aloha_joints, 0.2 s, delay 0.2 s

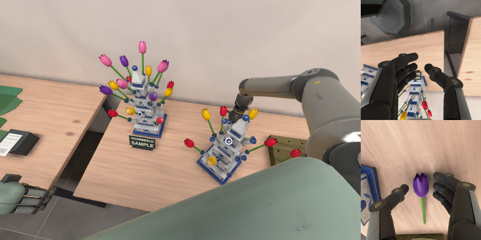R joints 69 48 -117 58 -50 17 154, 486 -459 26, -11 12 -99, 65 -74 -16, 50, tips 0 -35 145, 23 33 146, 0 33 147, -23 33 147. L joints 101 94 -112 131 -69 0 -9, 349 364 275, 10 -25 -96, 71 70 -11, 14, tips 0 16 145, 23 -15 146, 0 -15 147, -23 -15 147. Torso joints 853. Base. Head -19 55. Camera 122 -23 828, 53 -18 -82, -32 -95 0
[1.764, 1.647, -1.955, 2.287, -1.204, 0.007, -0.164, 0.11, 0.000, 0.016, 0.145, 0.023, -0.015, 0.146, 0.000, -0.015, 0.147, -0.023, -0.015, 0.147, 1.200, 0.837, -2.041, 1.007, -0.869, 0.295, 2.693, 0.39, 0.000, -0.035, 0.145, 0.023, 0.033, 0.146, 0.000, 0.033, 0.147, -0.023, 0.033, 0.147, 0.853, 0.000, 0.000, 0.000, -0.330, 0.967]

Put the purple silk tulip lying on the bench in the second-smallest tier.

[1.764, 1.647, -1.955, 2.287, -1.203, 0.007, -0.164, 0.11, 0.000, 0.017, 0.145, 0.023, -0.015, 0.146, 0.000, -0.015, 0.146, -0.023, -0.015, 0.147, 1.197, 0.837, -2.040, 1.006, -0.866, 0.292, 2.694, 0.27, 0.000, -0.025, 0.145, 0.023, 0.025, 0.146, 0.000, 0.024, 0.147, -0.023, 0.023, 0.147, 0.853, 0.000, 0.000, 0.000, -0.330, 0.967]
